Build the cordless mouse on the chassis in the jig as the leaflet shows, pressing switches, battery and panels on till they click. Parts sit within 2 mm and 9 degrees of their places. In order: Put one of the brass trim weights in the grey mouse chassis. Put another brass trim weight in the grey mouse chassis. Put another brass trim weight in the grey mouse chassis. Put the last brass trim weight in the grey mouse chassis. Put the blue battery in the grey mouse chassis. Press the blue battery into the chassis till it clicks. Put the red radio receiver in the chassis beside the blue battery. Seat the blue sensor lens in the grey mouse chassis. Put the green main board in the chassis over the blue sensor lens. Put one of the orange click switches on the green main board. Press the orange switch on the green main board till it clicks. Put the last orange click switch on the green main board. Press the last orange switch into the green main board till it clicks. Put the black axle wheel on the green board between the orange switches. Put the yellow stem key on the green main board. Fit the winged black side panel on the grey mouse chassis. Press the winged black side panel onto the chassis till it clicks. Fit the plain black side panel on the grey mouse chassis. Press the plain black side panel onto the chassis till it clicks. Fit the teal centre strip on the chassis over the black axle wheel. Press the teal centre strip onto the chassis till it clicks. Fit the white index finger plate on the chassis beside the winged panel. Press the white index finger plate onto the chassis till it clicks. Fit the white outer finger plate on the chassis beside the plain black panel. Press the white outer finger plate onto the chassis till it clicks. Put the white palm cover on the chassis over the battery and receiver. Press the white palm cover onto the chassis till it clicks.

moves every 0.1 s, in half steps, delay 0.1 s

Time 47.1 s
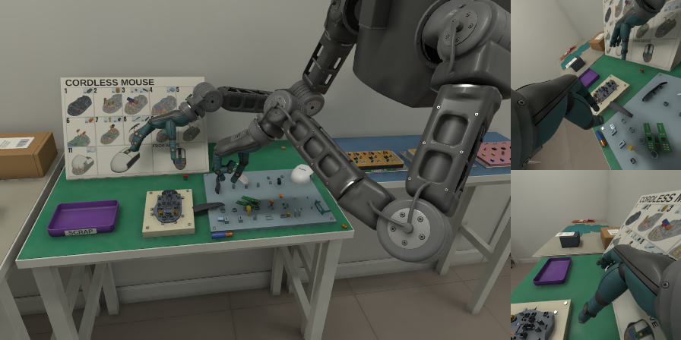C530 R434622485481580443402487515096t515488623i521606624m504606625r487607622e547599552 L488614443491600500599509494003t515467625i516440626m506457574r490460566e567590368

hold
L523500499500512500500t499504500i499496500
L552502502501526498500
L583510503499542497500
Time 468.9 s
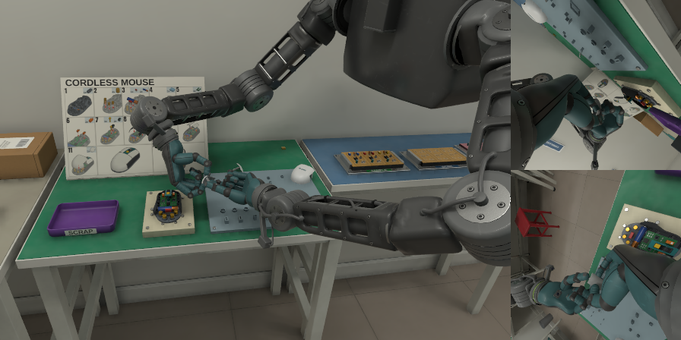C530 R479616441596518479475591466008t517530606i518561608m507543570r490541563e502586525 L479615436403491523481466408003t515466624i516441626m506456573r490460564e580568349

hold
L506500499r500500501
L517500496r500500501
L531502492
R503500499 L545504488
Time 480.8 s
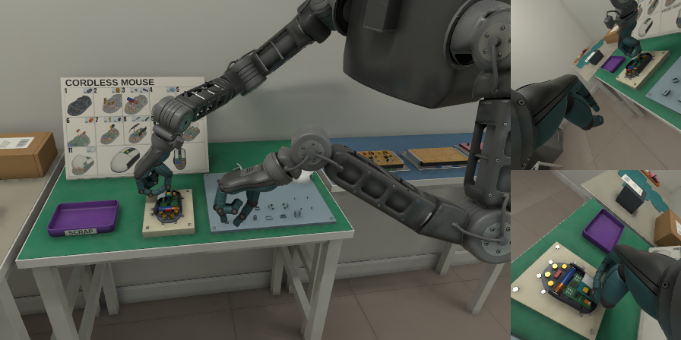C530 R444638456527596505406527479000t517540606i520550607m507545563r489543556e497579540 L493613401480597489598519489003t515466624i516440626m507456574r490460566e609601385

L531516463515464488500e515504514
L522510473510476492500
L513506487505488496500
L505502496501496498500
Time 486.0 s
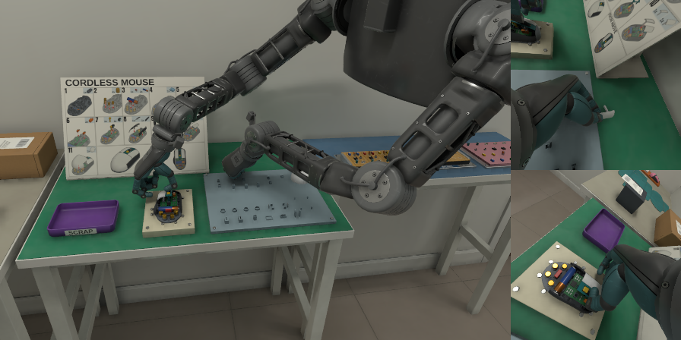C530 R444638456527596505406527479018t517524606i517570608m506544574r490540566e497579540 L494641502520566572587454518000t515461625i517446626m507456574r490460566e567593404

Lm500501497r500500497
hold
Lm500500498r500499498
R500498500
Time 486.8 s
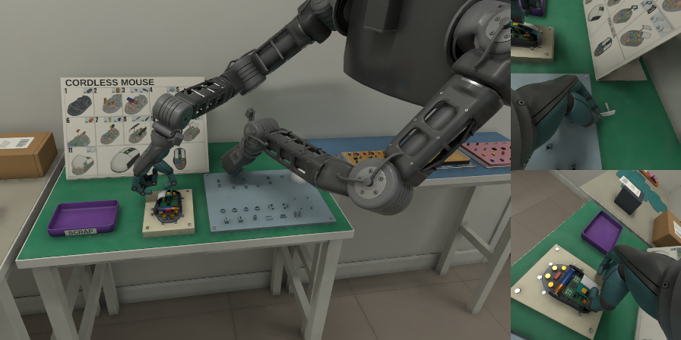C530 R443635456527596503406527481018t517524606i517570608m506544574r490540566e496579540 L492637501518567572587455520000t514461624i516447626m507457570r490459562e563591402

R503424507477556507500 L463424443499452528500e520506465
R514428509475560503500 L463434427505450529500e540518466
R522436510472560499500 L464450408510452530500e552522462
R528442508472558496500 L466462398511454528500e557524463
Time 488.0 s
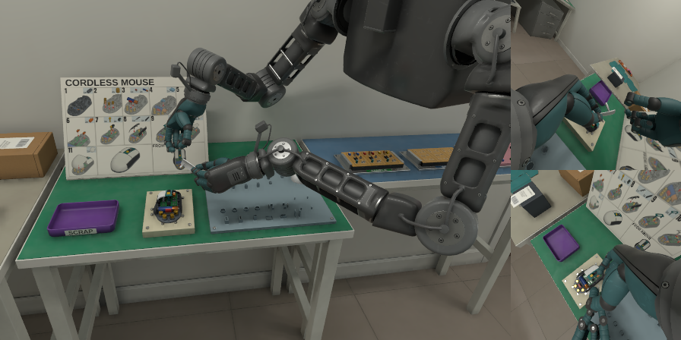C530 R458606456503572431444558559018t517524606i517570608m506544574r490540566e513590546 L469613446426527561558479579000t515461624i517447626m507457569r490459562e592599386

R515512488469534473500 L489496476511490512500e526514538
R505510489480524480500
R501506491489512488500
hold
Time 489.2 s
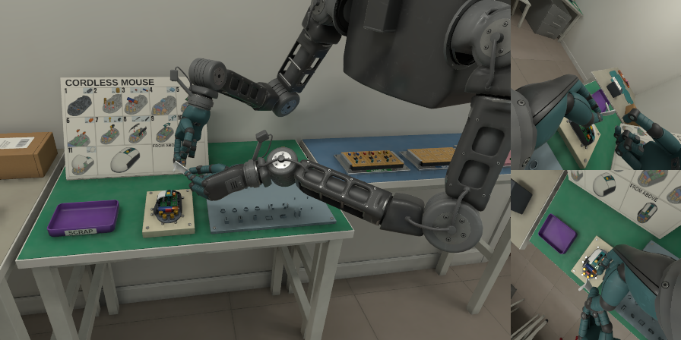C530 R460608452500552415463579548018t517524606i517570608m506544574r490540566e525597544 L467612441421518558554477581000t515461624i517447626m507457569r490459562e597602392

R497504498486490510500
R498502499494494506500
hold
hold
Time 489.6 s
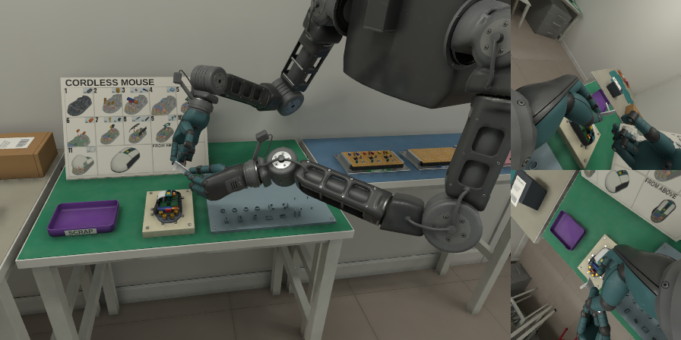C530 R460608451503543410453580537018t517524606i517570608m506544574r490540566e529597548 L467612441421518558554477581000t515461624i517447626m507457569r490459562e597602392

R500504493
R500508486500498500500
R500510474
R499512471
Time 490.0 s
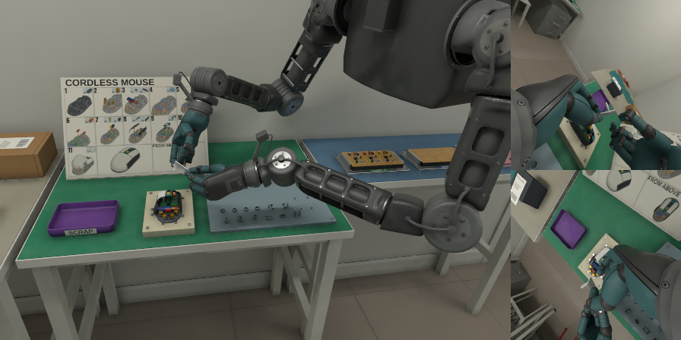C530 R460609450503543410453580537018t517524606i517570608m506544574r490540566e529597547 L467612441421518558554477581000t515461624i517447626m507457569r490459562e597602392

R503512473
R502510482
R502504489
hold
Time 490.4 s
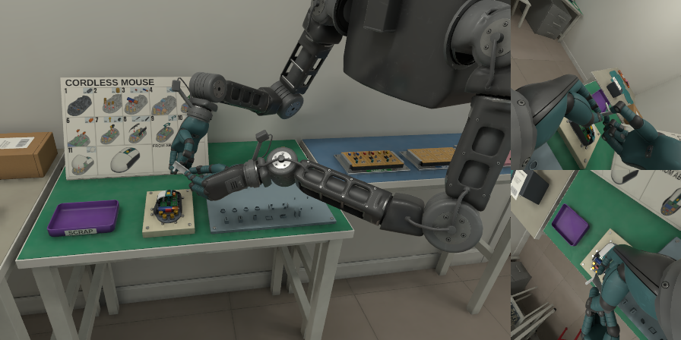C530 R460611444504543410453580537018t517524606i517570608m506544574r490540566e528598543 L467612441421518558554477581000t515461624i517447626m507457569r490459562e597602392

R498500499
hold
hold
Rt500504500i500495500
hold
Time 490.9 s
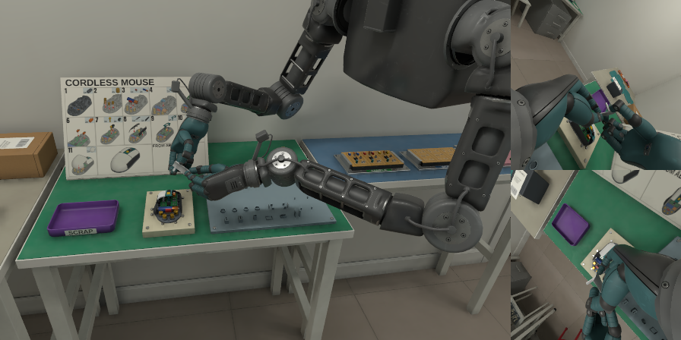C530 R460611444504543410453580537018t517524606i517570608m506544574r490540566e528598543 L467612441421518558554477581000t515461624i517447626m507457569r490459562e597602392

Rt500504500i500495500
Rt501503500i501495500
Ri501495500
Rt500498500i501495500
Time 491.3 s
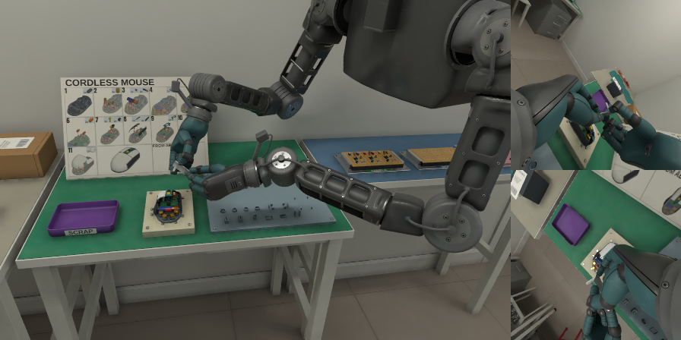C530 R460611444504543410453580537011t517528606i518564608m506544574r490540566e528598543 L467612441421518558554477581000t515461624i517447626m507457569r490459562e597602392

Rt500499500i500499499
Rm500500498r500500498
Rt500503499i500499499m500500497r500500497
hold
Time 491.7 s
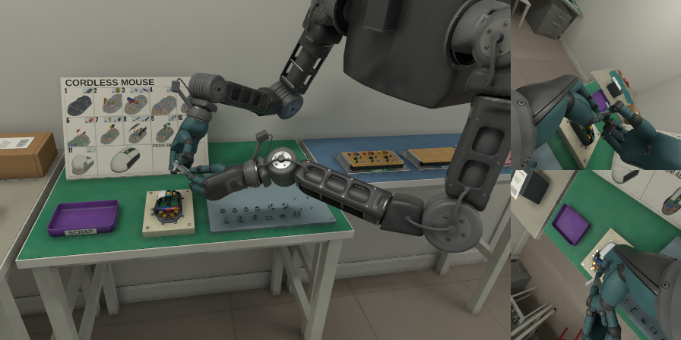C530 R460611444504543410453580537011t517527607i518561608m506544574r490540566e528598543 L467612441421518558554477581000t515461624i517447626m507457569r490459562e597602392

Rm500500498
Rr500500499
Rm500500499
Lt501497499i500503499
Lt500499500i500501500
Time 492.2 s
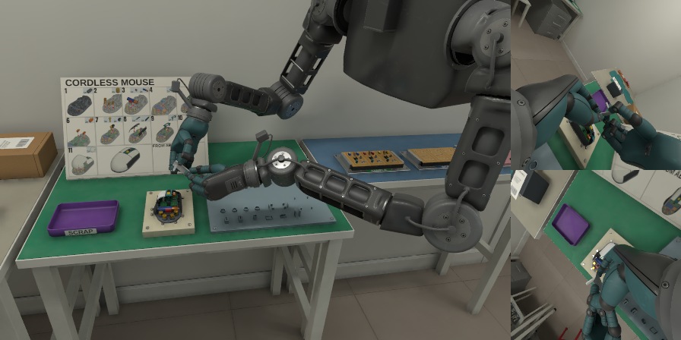C530 R460611444504543410453580537009t518529606i518562608m506544571r490540563e528598543 L467612441421518558554477581000t515461624i517447626m507457569r490459562e597602392

Lt500501500i500499500
Lt500503500i500497500
Lt500505500i500495500
hold
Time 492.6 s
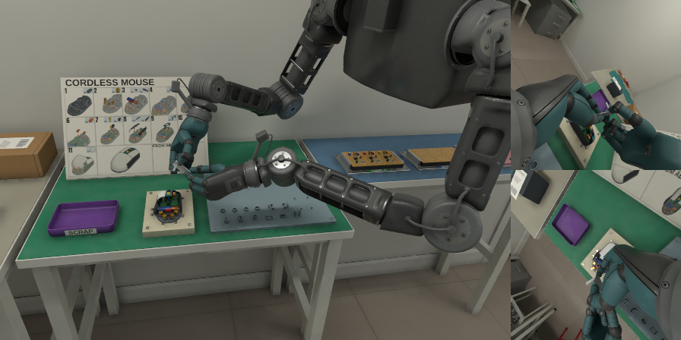C530 R460611444504543410453580537009t518529606i518562608m506544571r490540563e528598543 L467612441421518558554477581000t515463624i517445626m507457569r490459562e597602392

Lt500502500i499496500m500500502r500500502
Lm500500503r500501503
Lm500500502r500501503
Lm500500502r500501502
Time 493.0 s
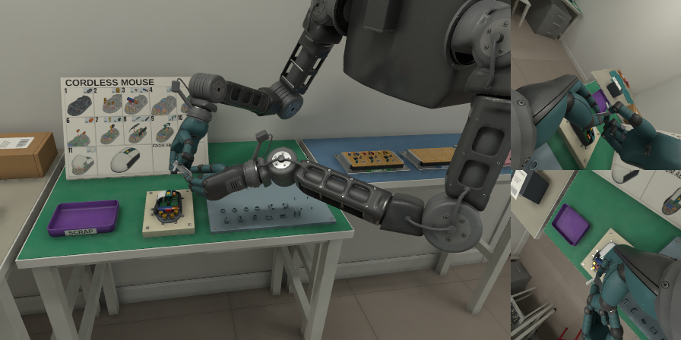C530 R460611444504543410453580537009t518529606i518562608m506544571r490540563e528598543 L467612441421518558554477581002t515466624i516441626m507457571r490459563e597602392

L503500499m500500502r500500502
L510498492
L519496486e526504500
L532494475e542504501
R502500501 L539494473
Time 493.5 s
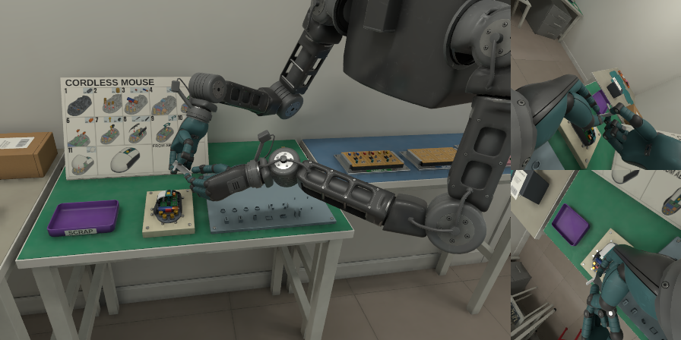C530 R460611444504543410453580537009t518529606i518562608m506544571r490540563e528598543 L468612440421518558554477581002t515466624i516441626m507457574r490460566e600602392

L527494479
hold
hold
L499500502
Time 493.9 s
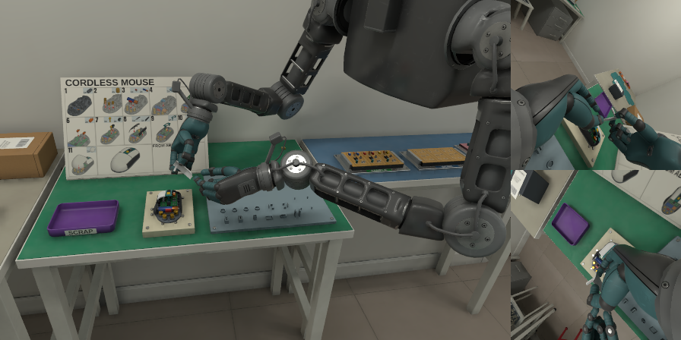C530 R460611444504543410453580536009t518529606i518562608m506544571r490540563e528598543 L474611436421518558554477581002t515466624i516441626m507457574r490460566e606602390

hold
L504492486495500497500
L506478461483504494500
L508464436468508491500
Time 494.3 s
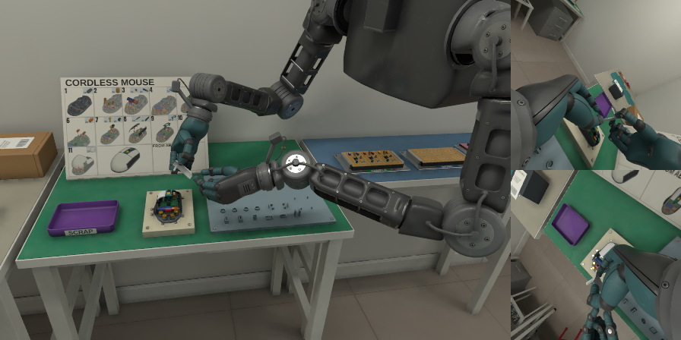C530 R460611444504543410453580537009t518529606i518562608m506544571r490540563e528598543 L474611435421519558554478581002t515466624i516441626m507457574r490460566e606602389

L510456421456512487500e478448382
L512454422451516483500
L508454427450520482500
L508458432450524482500
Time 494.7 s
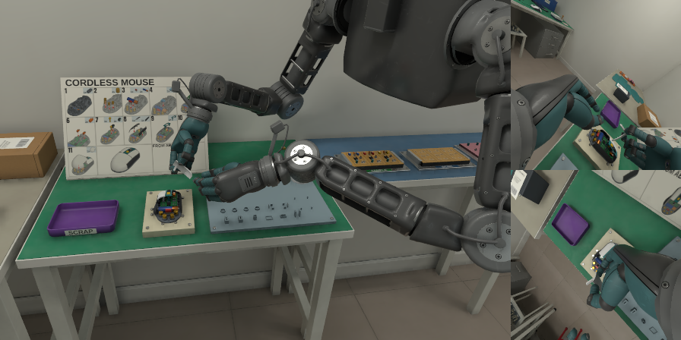C530 R460611444504543410453580536009t518529606i518562608m506544571r490540563e528598543 L476603421428541556559495581002t515466624i516441626m507457574r490460566e602593369

L507456429451528481500
L507458429459526483500e485408412
L506464438469520485500e492420434
L506478461480514490500e498446458
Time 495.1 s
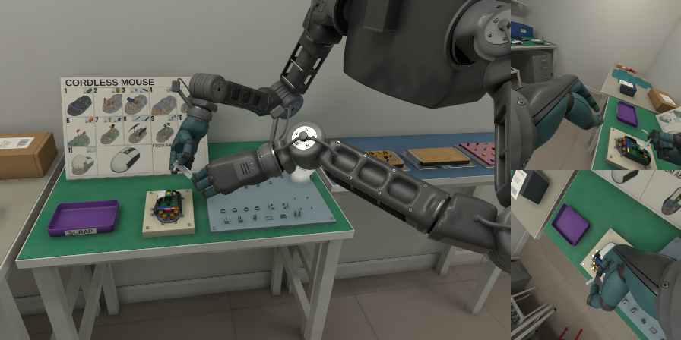C530 R460611444504543410453580536009t518529606i518562608m506544571r490540563e528598543 L478595407443566549572512568002t515466624i516441626m507457574r490460566e598576349

L504490483
hold
hold
hold
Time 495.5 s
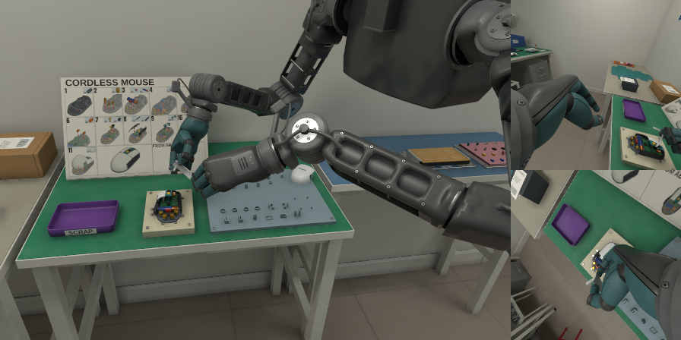C530 R460611444504543410453580537009t518529606i518562608m506544571r490540563e528598543 L479592401449573546577514562002t515466624i516441626m507457574r490460566e598569344

hold
R500500500500498500500
R504502498503492502500
R507502497509484501500e488498492
R513502494515476502500e486500481
R517502492521468504500e481500474
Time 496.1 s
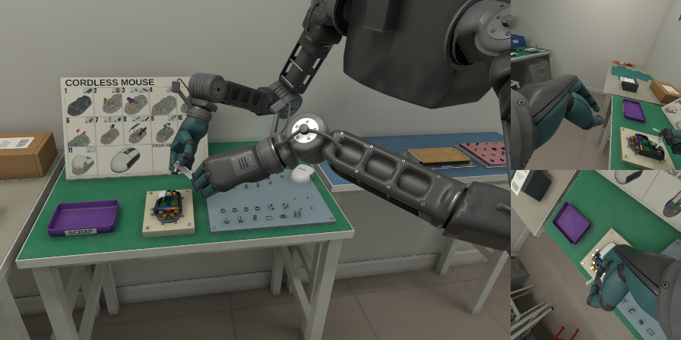C530 R461612444508546411451579536009t518529606i518562608m506544571r490540563e527598542 L479592401449573546577514562002t515466624i516441626m507457574r490460566e598569344

R520504491528458508500e477498469
R520506494531450510500e475496465
R523506493534444517500e476496463
R525508494535438523500e479498465 L500500500
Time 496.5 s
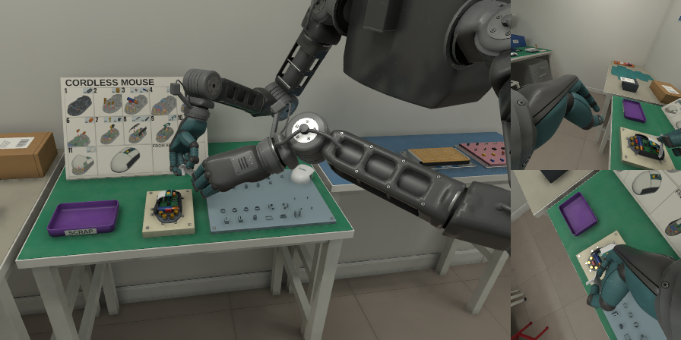C530 R465613443528561426437570534009t518529606i518562608m506544571r490540563e522598536 L479592401449573546577514562002t515466624i516441626m507457574r490460566e598569344

R525508497537434528500e485498467
R523508498535434531500e496500473
R521506501531432536500e505504484
R521506501526432540500e516508494
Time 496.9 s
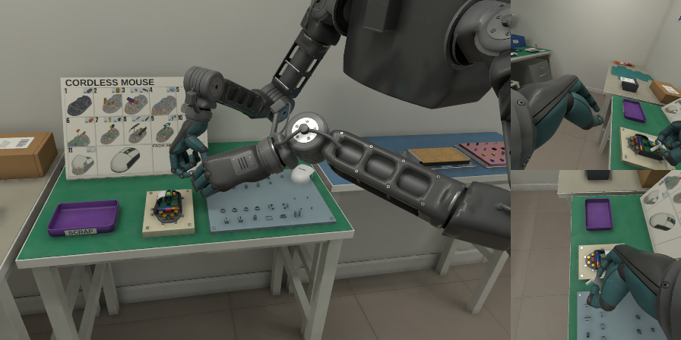C530 R470615444541582460415550515009t518529606i518562608m506544571r490540563e519597530 L479592401449573546577514562002t515466624i516441626m507457574r490460566e598569344

R518506505521434542500e527512506
R517506504515436543500e537514516
R513506506509440541500e544514523
R511504505506446539500e548512528
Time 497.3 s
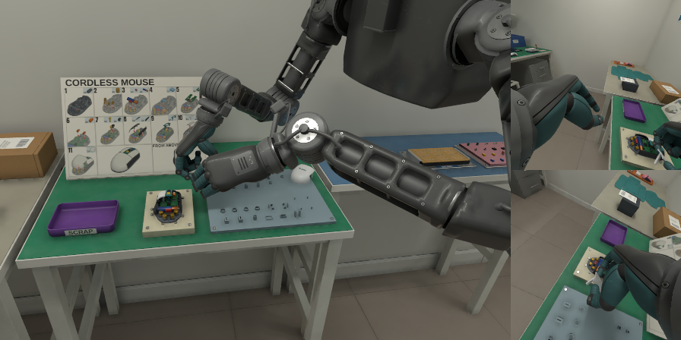C530 R474617445527596490405524478009t518529606i518562608m506544571r490540563e524599530 L479592401449573546577514562002t515466624i516441626m507457574r490460566e598569344

R507502507502452534500e550510529
R506500506500458531500e547508527
R506500506497466524500e541508526
R504500505495474518500e532504520
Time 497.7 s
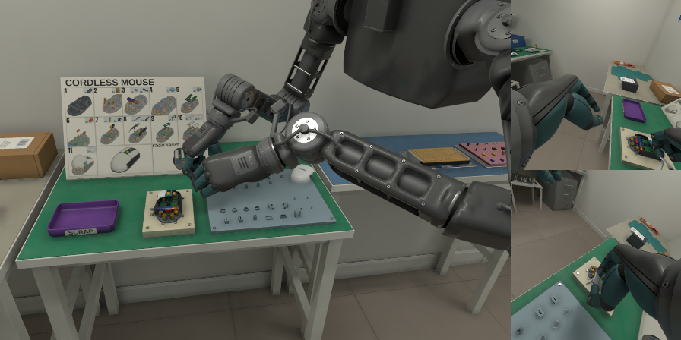C530 R475618447504600497416502446009t518529606i518562608m506544571r490540563e534601536 L479592401449573546577514562002t515466624i516441626m507457574r490460566e598569344

R502498504496480514500e524502515
R499498502499488509500
R500500500
hold
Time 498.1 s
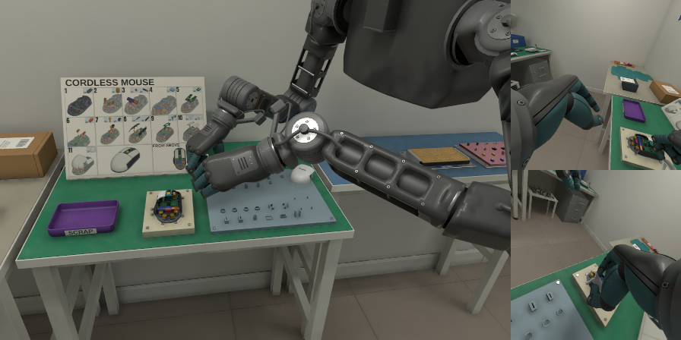C530 R475617448494600495425492434009t518529606i518562608m506544571r490540563e539602539 L479592401449573546577514562002t515466624i516441626m507457574r490460566e598569344

hold
R494500501505516508500 L474516514495514508500
R481502504510532518500 L448534529488528519500
R456510513513548527500 L423552543482540529500
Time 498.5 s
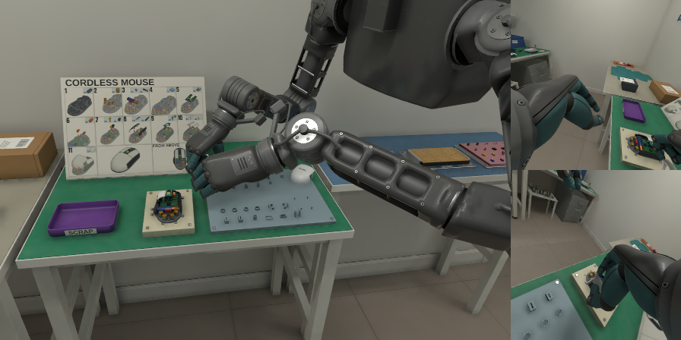C530 R474617448494600495425492435009t518529606i518562608m506544571r490540563e539602539 L479592401449572546577514562002t515466624i516441626m507457574r490460566e597570344

R431522523514556535500e503506466 L410560549479544534500
R419544527512560541500e488502474 L401568555479544534500
R421562523511558542500e476498478 L397568558480542532500
R447570516507546538500e477496481 L397568558483536530500
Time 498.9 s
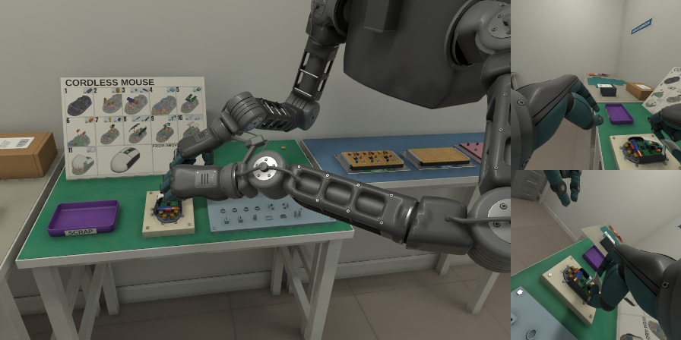C530 R461622452472595512408477467009t518529606i518562608m506544571r490540563e540604532 L460604411449568552586540532002t515466624i516441626m507457574r490460566e585575352

R474564507502534530500e488498481 L401566555486530526500
R491540504501518517500 L418558550488522519500
R499516502 L440542538492514512500
L467522519496508507500
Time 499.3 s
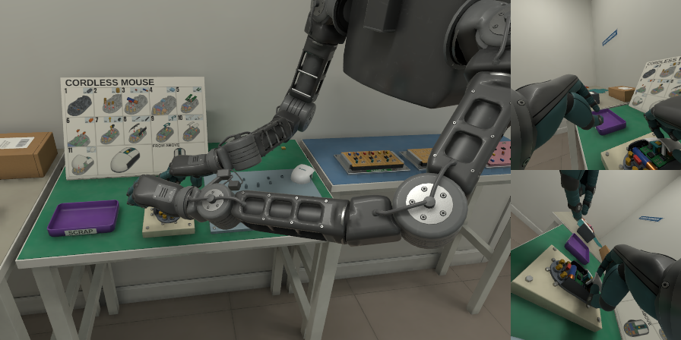C530 R454634455457587524410458489009t518529606i518562608m506544571r490540563e537603528 L441617422449565556582557509002t515466624i516441626m507457574r490460566e567579368

L487508506
R500502500500500500500
hold
R500500500
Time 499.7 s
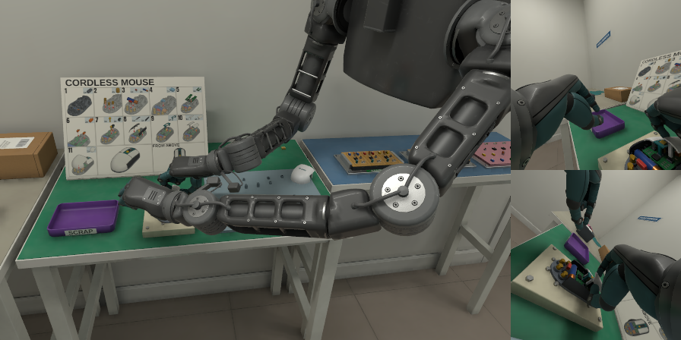C530 R453634455457587524410458490009t518529606i518562608m506544571r490540563e537603528 L437620425449564557580559505002t515466624i516441626m507457574r490460566e562579374

R500500500502498501500
R499504502504498500500
R499506502506498499500
hold
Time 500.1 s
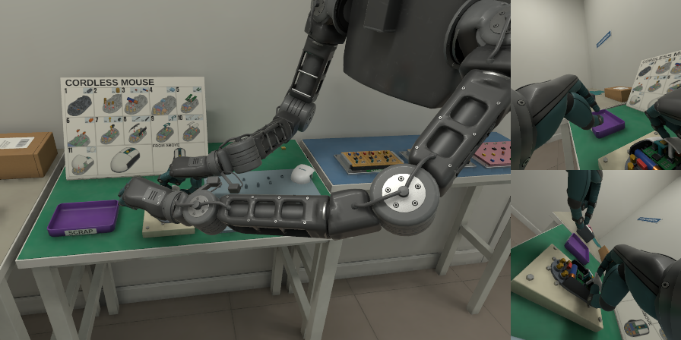C530 R453634455456586525410458488009t518529606i518562608m506544571r490540563e537603528 L437620424449564557580559505002t515466624i516441626m507457574r490460566e562579374

R498502499
R498504499
R500506500
R500508500
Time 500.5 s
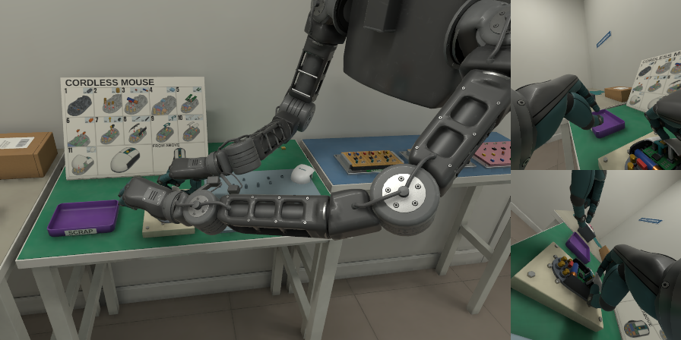C530 R453635455457586526410458487009t518529606i518562608m506544571r490540563e537603528 L437620424449564557580559505002t515466624i516441626m507457574r490460566e562579374

hold
hold
R500500500
hold
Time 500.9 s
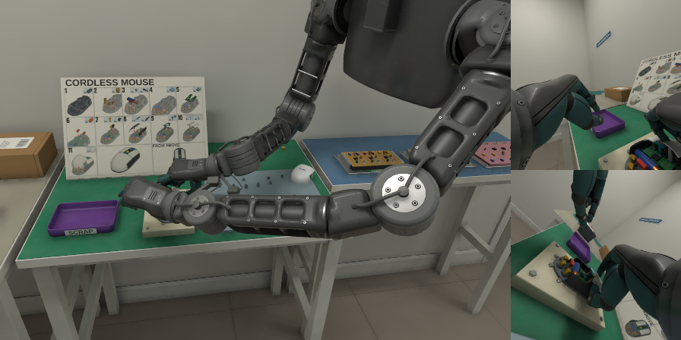C530 R453636455456586525410458487009t518529606i518562608m506544571r490540563e537603528 L437620424449564557580559505002t515466624i516441626m507457574r490460566e562579374

hold
hold
hold
hold
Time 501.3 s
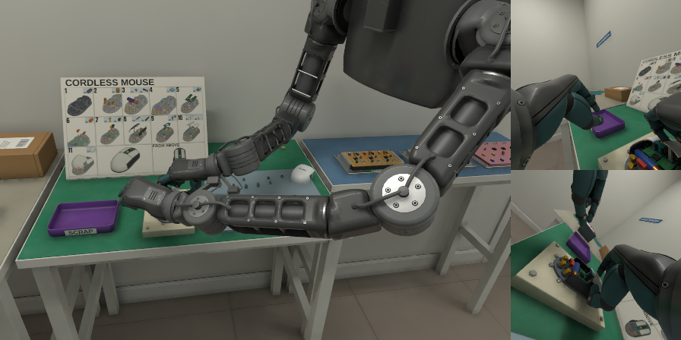C530 R453636455457586526410458487009t518529606i518562608m506544571r490540563e537603528 L437620424449564557580559505002t515466624i516441626m507457574r490460566e562579374

hold
Ri500499500
Rt500499500i500501500
Rt500497500i500503500
hold
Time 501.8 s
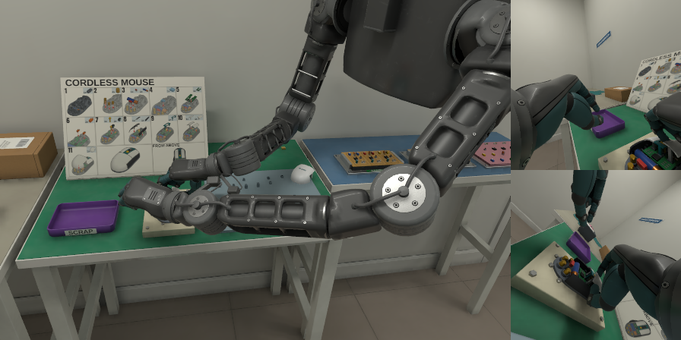C530 R453636455457586526410458487009t518529606i518562608m506544571r490540563e537603528 L437620424449564557580559505002t515466624i516441626m507457574r490460566e562579374

hold
Rt500501500i500502500m500500501r500500501
R503494502m500500502r500500502
R506486502m500500503r500500503
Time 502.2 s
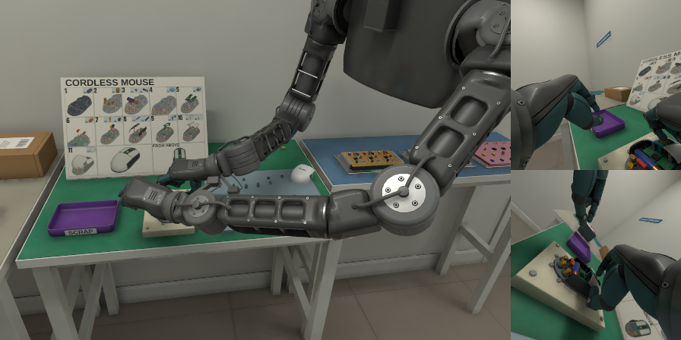C530 R453636455457586526410458487013t518526606i518565608m506544571r490540563e537603528 L437620424449564557580559505002t515466624i516441626m507457574r490460566e562579374

R511476502
R513470501
R511478502m500500501
R506490502
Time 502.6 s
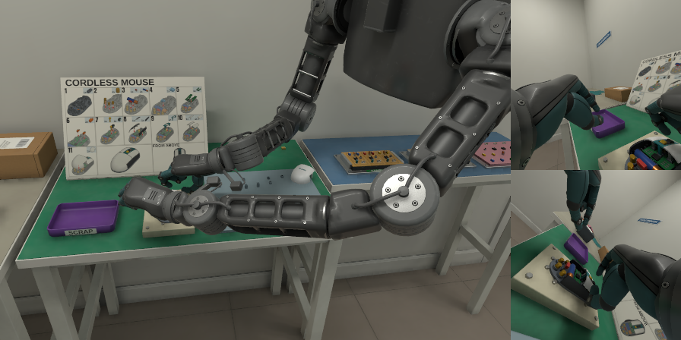C530 R455631455457586525410458487012t518528606i518566608m506544573r490540566e538603528 L437620424449564557580559505002t515466624i516441626m507457574r490460566e562579374

hold
hold
hold
R491504506484518488500t500505501i500495500e481496493
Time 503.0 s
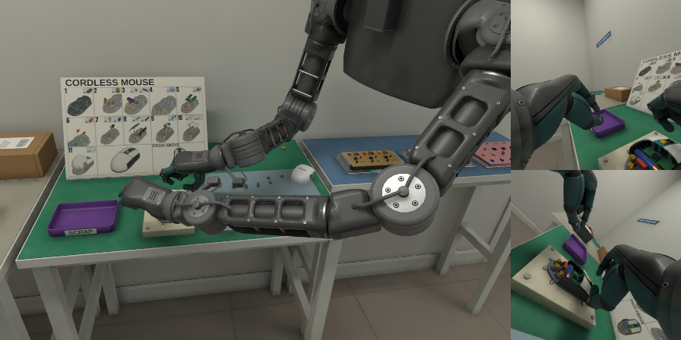C530 R456630455457586526410458487012t518528606i518566608m506544574r490540566e538603529 L437620424449564557580559505002t515466624i516441626m507457574r490460566e562579374

R484510511469534478500e466494486
R479518510467536477500t500504500i500495500e465492487
R485526509477528481500t500502500i500495500e474494493
R494520506486516489500i501495500e485496498
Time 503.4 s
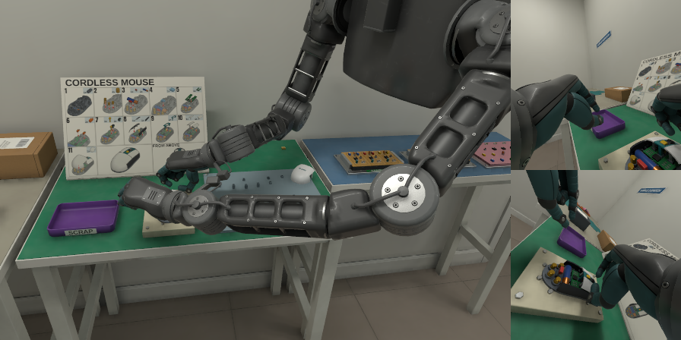C530 R453633457472595517405470512005t518532607i518562608m506544574r490540566e534602527 L437620424449564557580559505002t515466624i516441626m507457574r490460566e562579374

Rt500501500i501495500
R500502500t500503500i501494500
Rt500503500i500495500
Rt500504500i500495500
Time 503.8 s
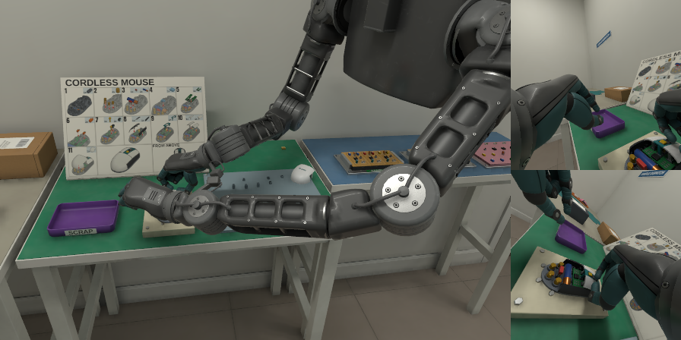C530 R453635457476596514405474518000t518534607i519555608m506544574r490540566e532602527 L437620424449564557580559505002t515466624i516441626m507457574r490460566e562579374

hold
Rt500503499
Rt500503499
Rt500504500i500499499
Rt500504500
R500502500t500504500
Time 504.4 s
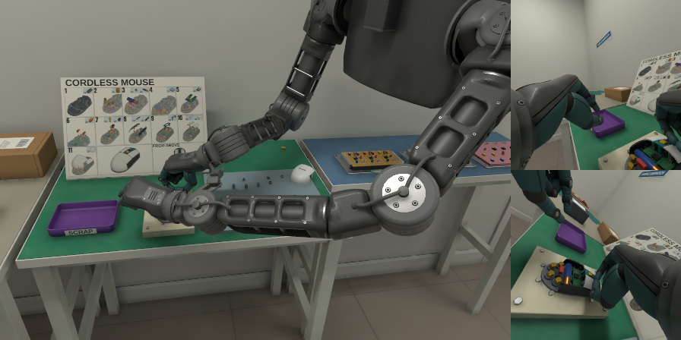C530 R453635457476596514405474517000t518540607i519552608m506543574r490540566e532602527 L437620424449564557580559505002t515466624i516441626m507457574r490460566e562579374

R500506500t500501498i501496498m500500499r500500499
R500510500t500501498m500500497r500500497
R500512500
R503514499t501507496i501492496m500500497r500500497
